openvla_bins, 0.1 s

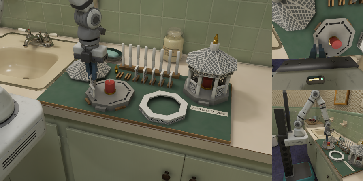R -163 -55 1005, -3 83 56, 96 18 -22, 7. Base. Camera 1413, 2 -83 -56

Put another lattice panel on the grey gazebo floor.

128 130 130 128 128 128 15 128 128 128
